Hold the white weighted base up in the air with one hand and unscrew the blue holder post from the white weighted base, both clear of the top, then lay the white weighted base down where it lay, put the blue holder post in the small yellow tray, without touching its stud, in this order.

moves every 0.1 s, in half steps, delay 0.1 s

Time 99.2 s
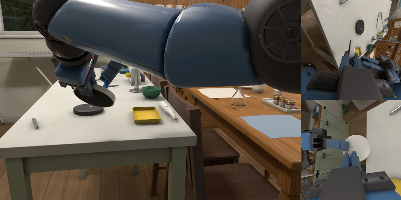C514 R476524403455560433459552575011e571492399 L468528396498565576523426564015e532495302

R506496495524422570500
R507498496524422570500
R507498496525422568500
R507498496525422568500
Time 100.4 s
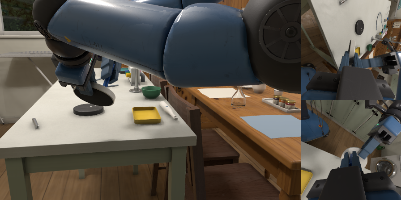C514 R478524403497564423437439452011e547465409 L468528396498565576523426563015e532495302

R501496502497504497512
R501496502496510493500
R501496502491522478500
R500496500485538465500
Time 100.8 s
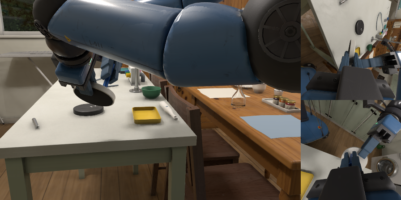C514 R478524403496562422432441457018e547465410 L468528396498565576523426564015e532495302

R499494498480552453500
R499498498477560446500
R497498500474564443500
R499498498474564443500
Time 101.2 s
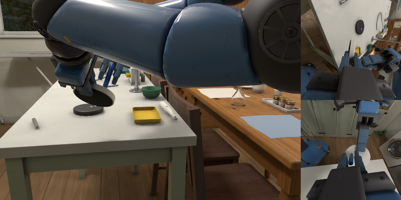C514 R478523403487554417407464491023e551469411 L468528396498565576523426563015e532495302

R500498500475564445500
R500500500475566445500
R499500498475568445500
R502500499474568446500
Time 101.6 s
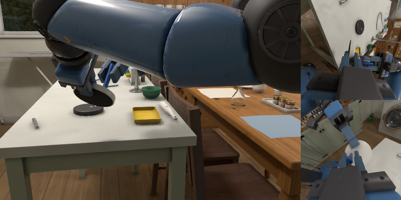C514 R477524403464548420413514547023e562483407 L468528396498565576523426563015e532495302

R502500499475568447500
R503500500475568447500
R503500500477568446500
R502500499478568448500
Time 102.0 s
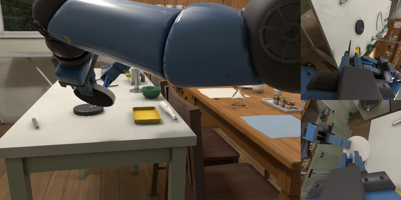C514 R477524404446553435461553575023e574494398 L468528396498565576523426563015e532495302

R503500497478570448500
R503500497479570446500
R503500497481570448500
R503500497482570446500
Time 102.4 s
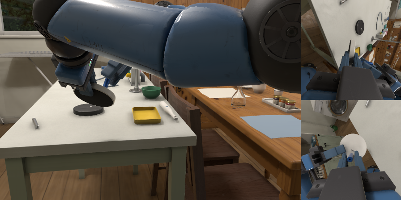C514 R477524404441568456526567569023e580499391 L468528396498565576523426563015e532495302

R503498497482570446500
R502496499484570445500
R502498499484568445500
R500498497485568444500
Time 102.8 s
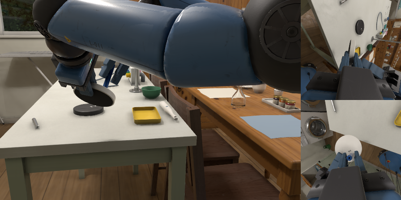C514 R477524403454585475579552532023e576498388 L468528396498565576523426563015e532495302

R502498496484568442500
R502496496485566444500
R502496499489558451500
R502496499491546460500
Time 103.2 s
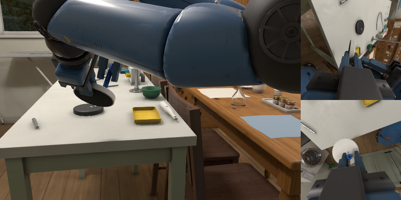C514 R477524403483597480597514482023e562490389 L468528396498565576523426563015e532495302

R502496499494526478500
hold
R503498497500500500500
hold
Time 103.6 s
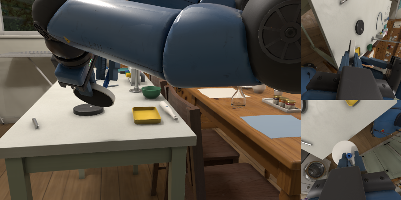C514 R477524403493598479594499465023e555484391 L468528396498565576523426563015e532495302

hold
R502498499501496504477
R503498500504488510500
R503498500508472525500
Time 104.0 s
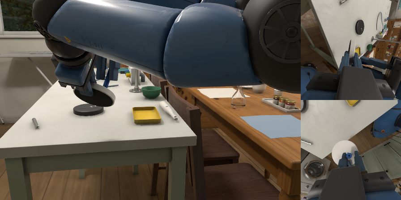C514 R477524403492598479595501468023e556484390 L468528396498565576523426563015e532495302

R504498499514454541500
R506498498519438555500
R506498498523426565500
R504500499524420570500
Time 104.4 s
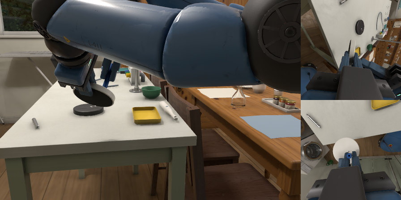C514 R477524403466592483593536507010e567493388 L468528396498565576523426563015e532495302

R504500499523420568500
R503500500523424565500
R503500500523428562500
R501500502522430561500
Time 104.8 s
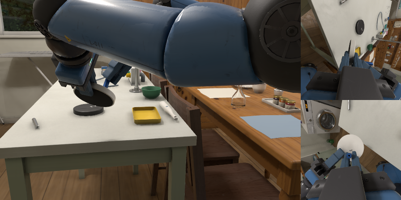C514 R478524403437571468544567560010e583501386 L468528396498565576523426564015e532495302

R502500499522432561500
R500498500523432560500
R502500499523432560500
R501500502522434558500
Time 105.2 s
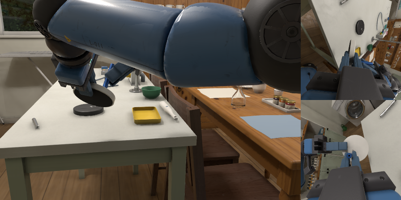C514 R478525403433547442476560576010e584501391 L468528396498565576523426564015e532495302

R501498502520436557500
R501496502521440554500
R501496502518446548500
R501496502514454541500
